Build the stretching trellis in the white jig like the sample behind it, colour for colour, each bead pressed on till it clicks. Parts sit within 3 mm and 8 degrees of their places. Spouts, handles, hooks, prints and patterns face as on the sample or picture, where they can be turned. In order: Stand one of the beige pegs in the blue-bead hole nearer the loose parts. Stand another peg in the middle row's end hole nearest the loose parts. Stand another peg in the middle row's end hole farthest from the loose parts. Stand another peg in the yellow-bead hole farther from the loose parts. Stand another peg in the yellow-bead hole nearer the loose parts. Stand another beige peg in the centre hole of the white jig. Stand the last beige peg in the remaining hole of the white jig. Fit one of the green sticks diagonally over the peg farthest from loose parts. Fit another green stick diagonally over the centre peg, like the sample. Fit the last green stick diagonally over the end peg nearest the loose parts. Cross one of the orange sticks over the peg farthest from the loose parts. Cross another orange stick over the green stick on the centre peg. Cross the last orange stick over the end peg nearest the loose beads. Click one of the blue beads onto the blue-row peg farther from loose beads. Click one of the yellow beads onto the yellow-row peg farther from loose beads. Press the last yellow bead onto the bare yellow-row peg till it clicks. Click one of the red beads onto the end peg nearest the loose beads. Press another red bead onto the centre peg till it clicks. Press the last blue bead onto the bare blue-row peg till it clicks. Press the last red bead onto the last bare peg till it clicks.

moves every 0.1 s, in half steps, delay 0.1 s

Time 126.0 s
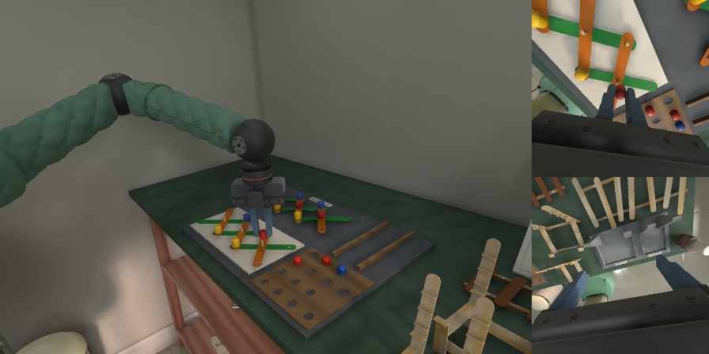C520 R588545286500600500554500416110e513478184 L492595413500600499599500485017e393515488

hold
hold
hold
L496500499
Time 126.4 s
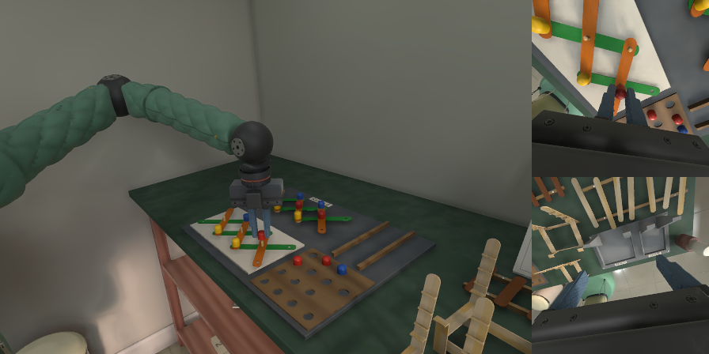C520 R588545286500600500554500416110e513478185 L492595414500600500599500485017e392515488

L498504500
L498508500
L498510500
L498510500
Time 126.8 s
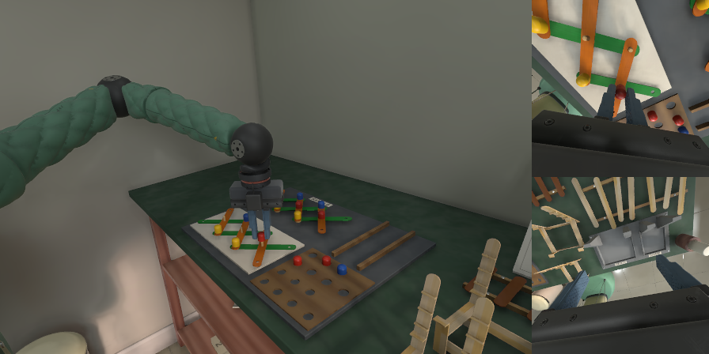C520 R588545286500600500554500416110e513478185 L492596414500600500599500485017e393516488

L498508500
L496508499
L496508501
L498508502
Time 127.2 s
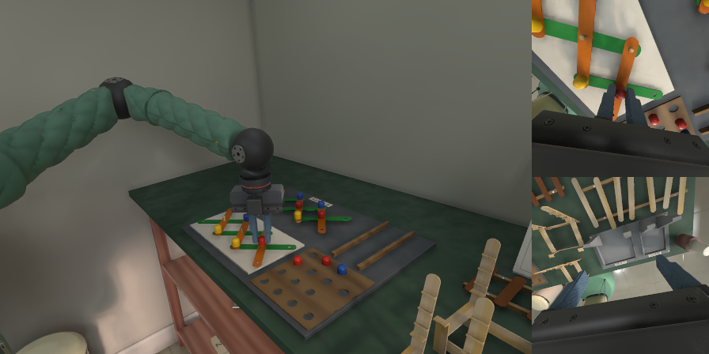C520 R588545286500600500554500416110e513478185 L492599413500600500599500485017e393517489

L498510500
L498514500
L498516502
L498498502500500500500
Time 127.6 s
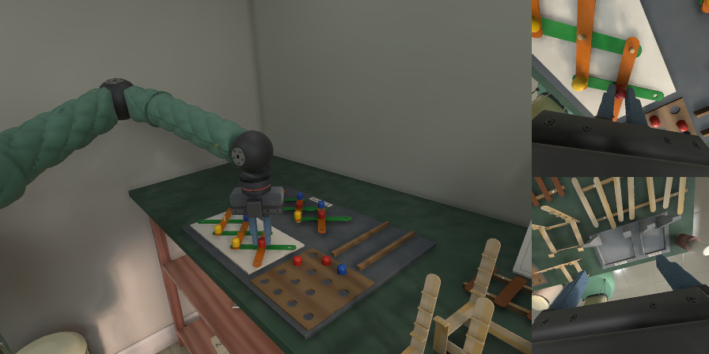C520 R588545286500600500554500416110e513478185 L492600413500600500599500485017e394518489

hold
L498500500
hold
hold
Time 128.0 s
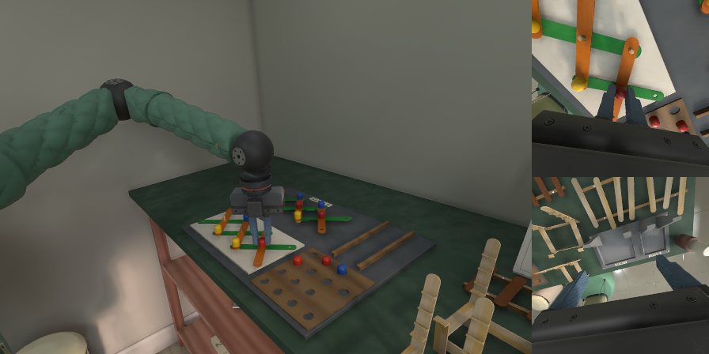C520 R588545287500600500554500416110e513478185 L492600414500600500599500485017e394518489

hold
L498500500500500500510
L496500499500500500509
hold
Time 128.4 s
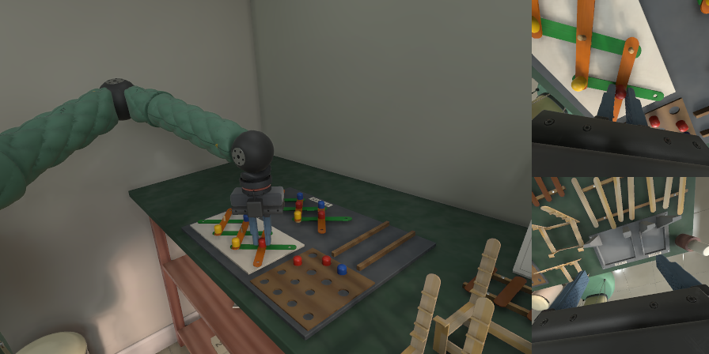C520 R588545286500600500554500416110e513478185 L492600413500600500599500485027e394518489

hold
hold
L498486500
L498470500
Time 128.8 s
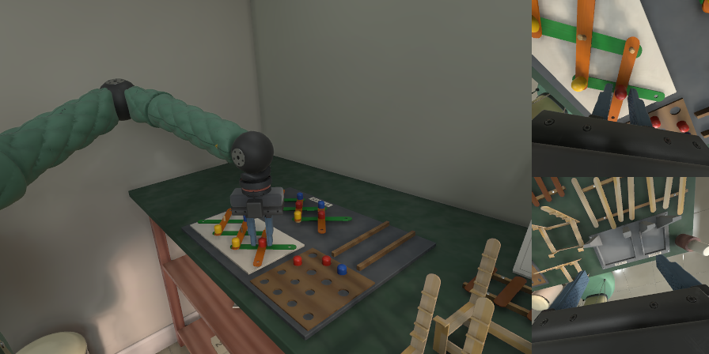C520 R588545286500600500554500416110e513478185 L492599413500600500599500485026e394517489

L512468490
L531474471
L553484452e580488471
L569494439e600488460
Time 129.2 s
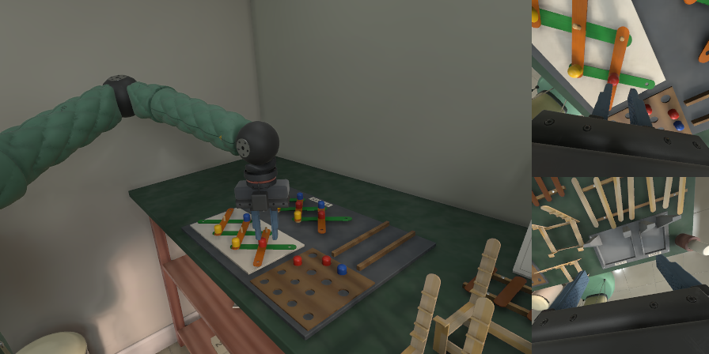C520 R588545286500600500554500416110e513478185 L499594407500600500599500485026e402514485

L567506443
L548516456
L525514474
L508506489
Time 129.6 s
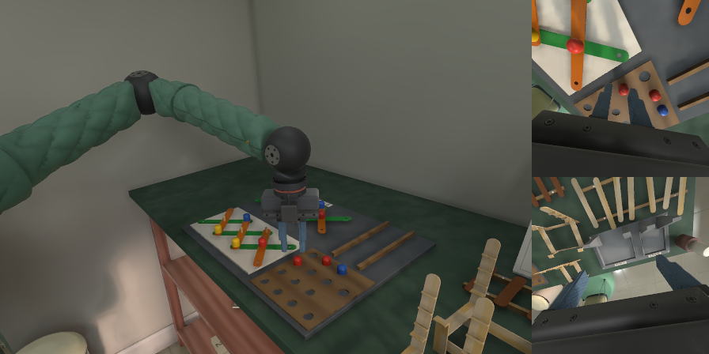C520 R588545287500600500554500416110e513478185 L510597397500600500599500485026e417514479

hold
hold
L498498500
L500506498
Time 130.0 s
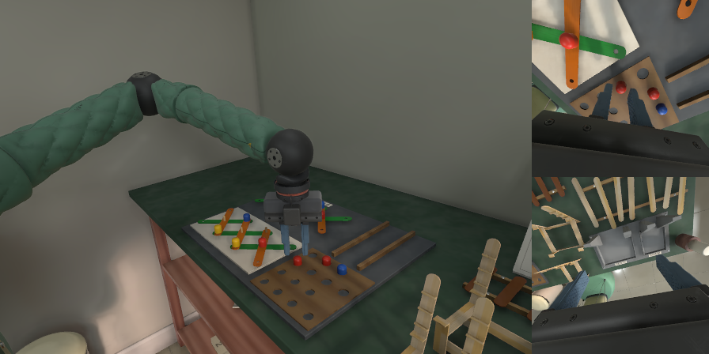C520 R588545286500600500554500416110e512478185 L510597397500600500599500485026e417515479

L500514498
L498518500
L496520499
L496514499
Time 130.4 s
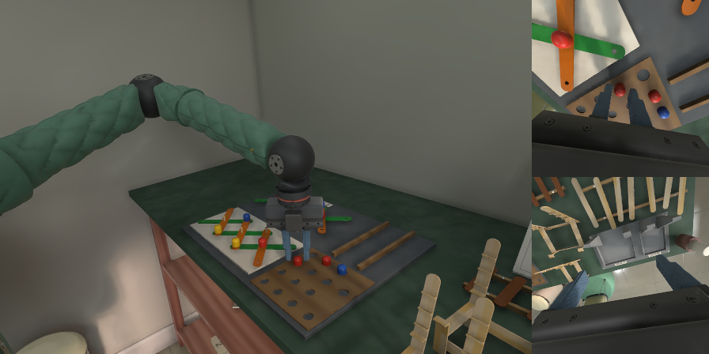C520 R588545286500600500554500416110e512478185 L510601397500600500599500485026e419517479

hold
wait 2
L498496500500500500474
hold
L498498502
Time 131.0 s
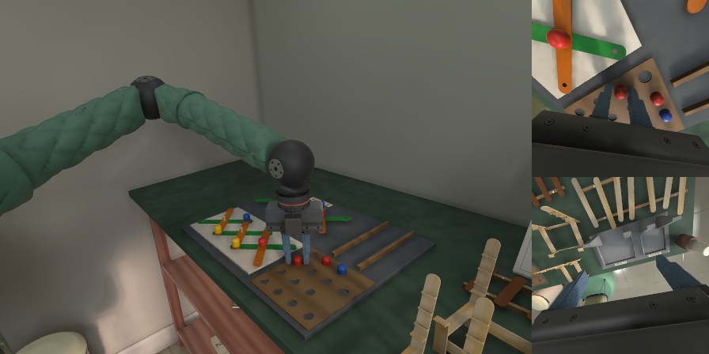C520 R588545286500600500554500416110e512478185 L510602396500600500599500485026e419517479

hold
hold
hold
L498482500e505494497
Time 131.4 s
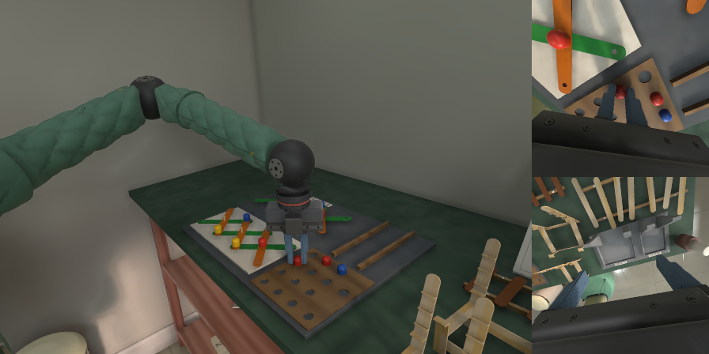C520 R588545286500600500554500416110e513478185 L510602397500600500599500485017e419517479

L498452500e501478494
L488442510e483478503
L469454529e463488514
L448474552e438502528
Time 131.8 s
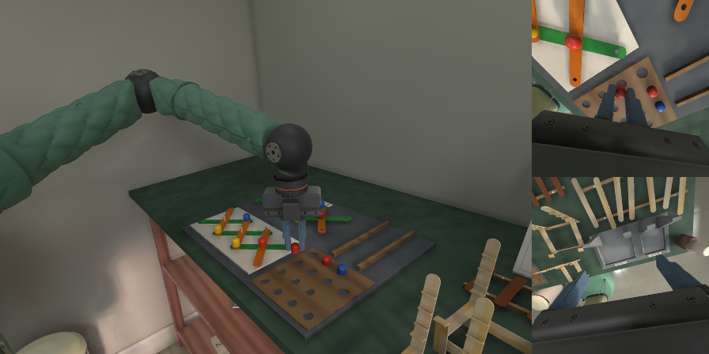C520 R588545286500600500554500416110e513478185 L508593399500600500599500485017e413512480

L437486568e421510535
L430494575e411512535
L426498577e407516533
L426500577e405522530
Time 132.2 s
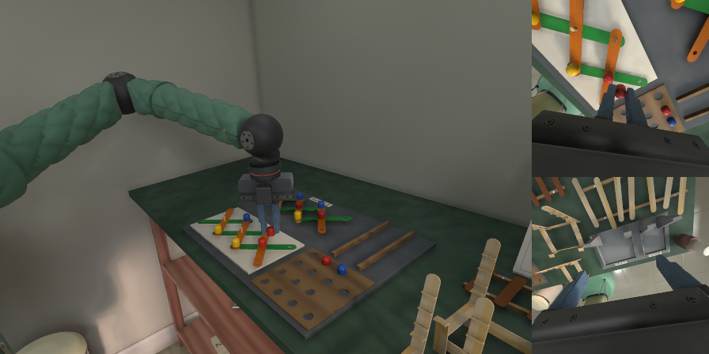C520 R588545287500600500554500416110e513478185 L493591415501600500599499485017e392514488

L428502575e408524525
L438508566e420524519
L451516550e443526512
L468516533e466518508
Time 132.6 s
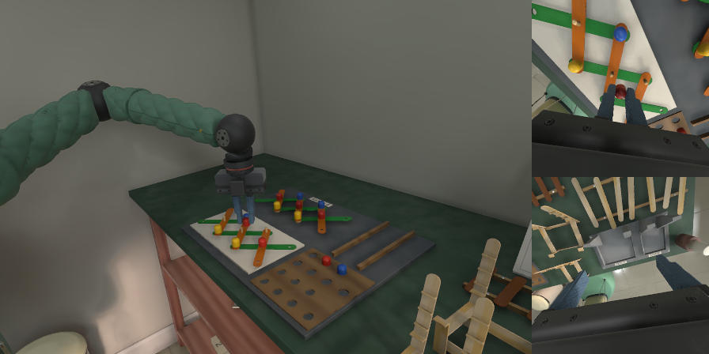C520 R588545286500600500554500416110e513478184 L480594430500600500599500485017e372519493

L485508514
hold
hold
hold
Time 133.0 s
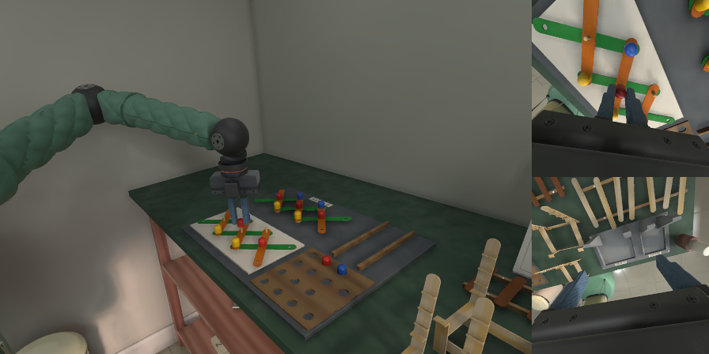C520 R588545286500600500554500416110e513478185 L479595431500600500599500485017e370520493

L498498500
L498502500
L498506500
L498508500
L498510500
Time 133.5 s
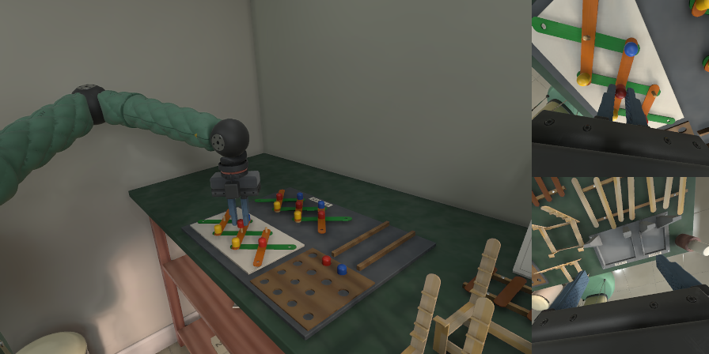C520 R588545286500600500554500416110e513478185 L479596431500600500599500485017e371520494

L496510499
L496508501
L498508502
L498510500
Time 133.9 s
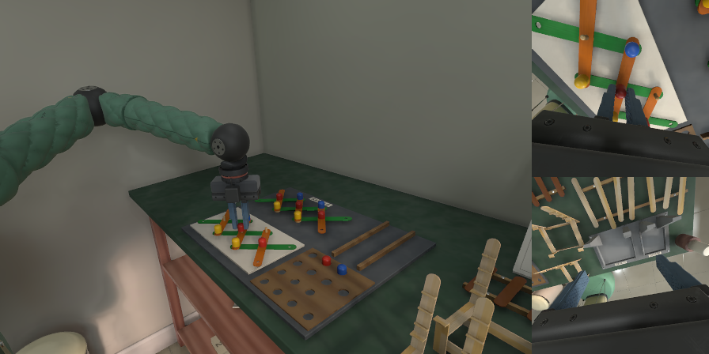C520 R588545286500600500554500416110e513478185 L479598431500600500599500485017e371522494

L498510500
L498512500
L498516502
L498518502
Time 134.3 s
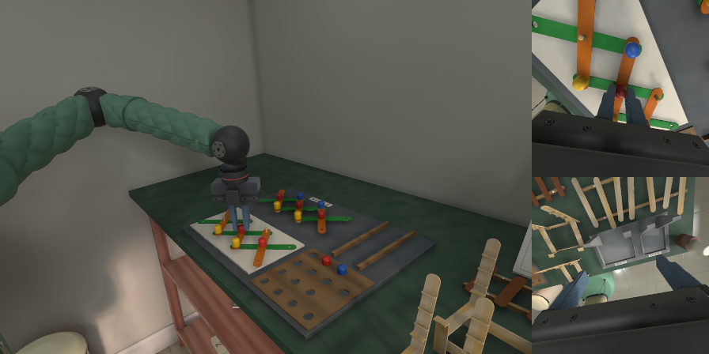C520 R588545286500600500554500416110e513478185 L479599431500600500599500485017e371522494

L498498502
hold
hold
hold
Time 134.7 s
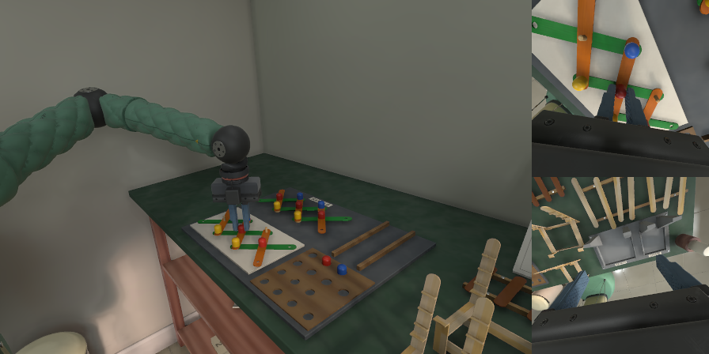C520 R588545287500600500554500416110e513478185 L479599431500600500599500485017e371522494

hold
hold
L498500500500500500510
L498500500500500500509
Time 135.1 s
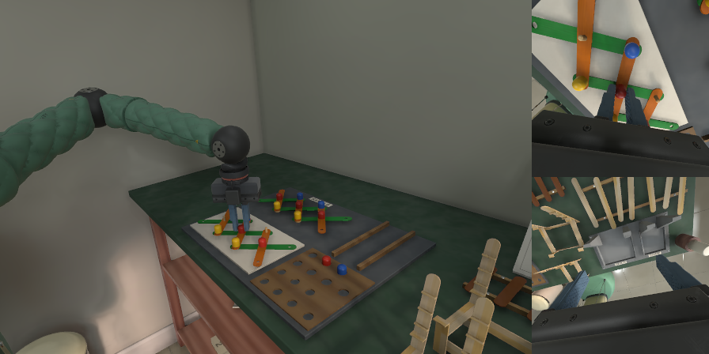C520 R588545286500600500554500416110e513478185 L479599431500600500599500485017e371522494

hold
hold
L498490500
L496474499
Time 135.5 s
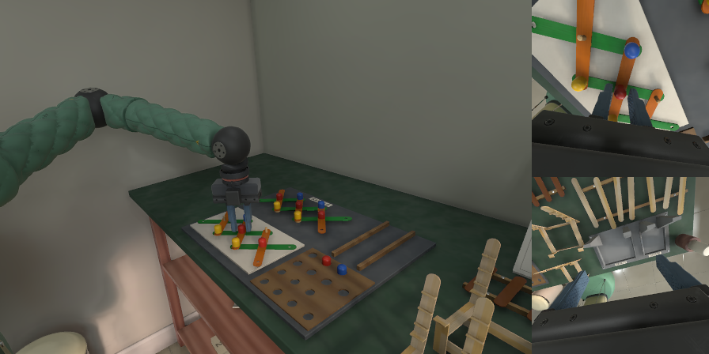C520 R588545287500600500554500416110e513478185 L479599431500600500599500485026e371522494

L505466493500504500500
L526466476500510500500
L548476460500514500500e573478486
L566486444500514500500
